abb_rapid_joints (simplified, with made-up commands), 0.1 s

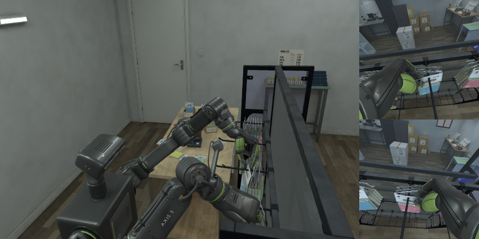R joints 126 30 -75 66 90 -91 65, 553 -138 560, 10 46 -88, 97 -26 -3, 0, tips 16 41 125, 24 52 126, 6 54 125, -10 43 56, -22 42 51. L joints 127 24 -76 62 91 -91 66, 553 94 562, 7 -46 -89, -97 -23 4, 0, tips 14 -39 124, 24 -51 126, 6 -51 126, -10 -43 56, -22 -42 51. Torso joints 450. Base. Camera 539 -719 1091, -23 88 -40, 97 24 -4
T_ROB_R: MoveAbsJ [126.3,30.2,-75.2,65.6,90.5,-91.2,64.8], v10, fine, tool0;
T_ROB_R: g_MoveTo 0.0;
T_ROB_R: Set_thumb [16.0,40.8,124.5];
T_ROB_R: Set_index [24.4,51.6,125.5];
T_ROB_R: Set_middle [6.0,54.1,125.5];
T_ROB_R: Set_ring [-10.3,42.7,56.2];
T_ROB_R: Set_little [-21.9,41.7,51.3];
T_ROB_L: MoveAbsJ [127.0,23.8,-76.0,62.1,91.0,-90.9,66.3], v10, fine, tool0;
T_ROB_L: g_MoveTo 0.0;
T_ROB_L: Set_thumb [14.4,-38.9,124.1];
T_ROB_L: Set_index [23.6,-51.0,125.7];
T_ROB_L: Set_middle [6.0,-50.6,125.8];
T_ROB_L: Set_ring [-10.1,-43.0,55.9];
T_ROB_L: Set_little [-22.0,-42.1,50.8];
Set_torso [450.0];
Set_base [0.0,0.0,0.0];

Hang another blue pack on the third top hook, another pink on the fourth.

T_ROB_R: MoveAbsJ [126.4,30.6,-75.1,66.5,90.5,-91.4,65.3], v40, fine, tool0;
T_ROB_R: g_MoveTo 0.2;
T_ROB_R: Set_thumb [16.0,38.8,124.5];
T_ROB_R: Set_index [24.4,53.6,125.5];
T_ROB_R: Set_middle [6.0,56.2,125.5];
T_ROB_R: Set_ring [-10.6,42.2,55.6];
T_ROB_R: Set_little [-21.5,41.7,51.4];
T_ROB_L: MoveAbsJ [127.1,24.1,-75.9,63.0,91.0,-91.1,67.0], v40, fine, tool0;
T_ROB_L: Set_thumb [14.4,-36.9,124.1];
T_ROB_L: Set_index [23.6,-52.5,125.8];
T_ROB_L: Set_middle [6.0,-52.1,125.9];
T_ROB_L: Set_ring [-10.4,-42.4,56.1];
T_ROB_L: Set_little [-21.5,-41.7,51.1];
Set_base [0.0,-0.1,0.0];
